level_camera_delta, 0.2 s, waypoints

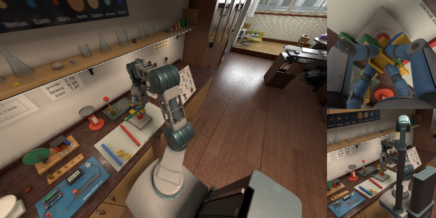R -170 552 600, -1 100 0, -65 -1 -76, 25, tips 0 -21 156, 22 0 156, 0 23 157, -23 0 156. Base. Camera 778, 0 72 69, 100 0 0

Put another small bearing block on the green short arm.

R505514531501496500485t500526485i465500476m500461474r537500475 B500500500
